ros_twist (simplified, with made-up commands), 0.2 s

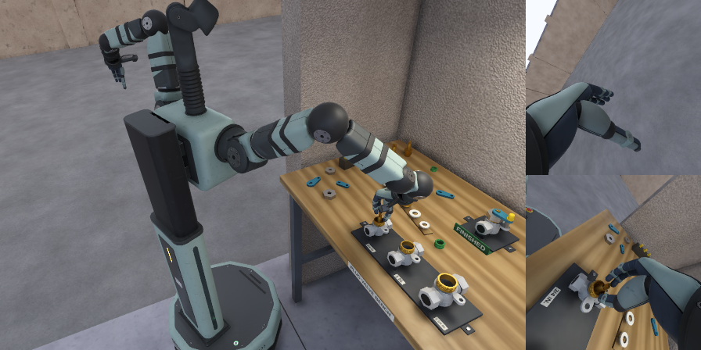R 306 -532 96, 0 0 -100, 46 89 0, 23, tips 13 22 104, 20 57 105, 5 57 105, -8 34 55. L 75 628 304, 0 3 -100, -31 -95 -3, 81, tips 13 10 103, 18 -89 104, 3 -89 105, -11 -90 102. Base. Camera -441 -881 810, 52 62 -58, 73 -68 -7

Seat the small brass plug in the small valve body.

right_twist: {linear: {x: 0.000, y: 0.000, z: 0.000}, angular: {x: 0.00, y: 0.00, z: 0.00}}
right_gripper: {position: 0.025}
right_thumb: {thumb_x: 0.000, thumb_y: 0.000, thumb_z: 0.000}
right_index: {index_x: -0.002, index_y: -0.011, index_z: 0.002}
right_middle: {middle_x: 0.000, middle_y: 0.000, middle_z: 0.000}
right_ring: {ring_x: 0.000, ring_y: 0.000, ring_z: 0.000}
left_twist: {linear: {x: 0.002, y: 0.001, z: -0.001}, angular: {x: 0.00, y: 0.00, z: 0.00}}
left_gripper: {position: 0.081}
left_thumb: {thumb_x: 0.000, thumb_y: 0.000, thumb_z: 0.000}
left_index: {index_x: 0.000, index_y: 0.000, index_z: 0.000}
left_middle: {middle_x: 0.000, middle_y: 0.000, middle_z: 0.000}
left_ring: {ring_x: 0.000, ring_y: 0.000, ring_z: 0.000}
cmd_vel: {linear: {x: 0.000, y: 0.000}, angular: {z: 0.00}}
